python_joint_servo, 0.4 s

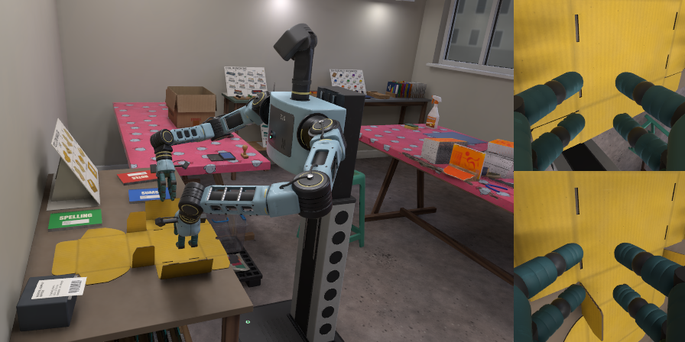R joints 40 49 -47 97 90 -74 -58, 476 -146 112, 0 59 -81, 0 81 59, 22, tips 18 -19 131, 19 19 131, -19 19 131, -19 -19 131. L joints 63 57 -78 95 -73 61 -64, 480 161 111, 0 -58 -81, -1 -81 58, 23, tips 19 19 131, 19 -20 131, -19 -19 131, -19 19 131. Torso joints 692. Base. Camera 703 1252 729, -36 -87 -34, -93 36 6
right.servo_j([0.696, 0.861, -0.825, 1.697, 1.579, -1.283, -1.017])
right.gripper.move(0.022)
right.move_thumb(0.018, -0.019, 0.131)
right.move_index(0.019, 0.019, 0.131)
right.move_middle(-0.019, 0.019, 0.131)
right.move_ring(-0.019, -0.019, 0.131)
left.servo_j([1.104, 0.998, -1.365, 1.661, -1.279, 1.064, -1.115])
left.gripper.move(0.023)
left.move_thumb(0.019, 0.019, 0.131)
left.move_index(0.019, -0.020, 0.131)
left.move_middle(-0.019, -0.019, 0.131)
left.move_ring(-0.019, 0.019, 0.131)
torso.move(0.692)
base.move(0.000, 0.000, 0.000)

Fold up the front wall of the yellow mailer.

right.servo_j([0.724, 0.875, -0.928, 1.926, 1.348, -1.315, -1.034])
right.move_thumb(0.019, -0.019, 0.131)
left.servo_j([1.191, 0.763, -1.424, 1.511, -1.425, 1.107, -0.959])
left.move_thumb(0.019, 0.019, 0.130)
left.move_middle(-0.019, -0.020, 0.131)
